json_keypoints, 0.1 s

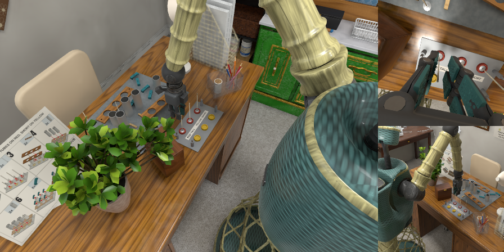R 577 -276 137, 0 0 -100, -21 -98 0, 20. Base. Camera 296 335 942, 21 -56 -80, -95 -32 -3
{"arm": {"points": [577.3, -276.4, 257.0, 581.2, -256.6, 137.0, 572.7, -295.8, 137.0]}, "base": [0.0, 0.0, 0.000]}

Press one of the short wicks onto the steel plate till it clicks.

{"arm": {"points": [577.5, -276.6, 260.7, 581.4, -256.9, 140.7, 572.9, -296.0, 140.7]}}
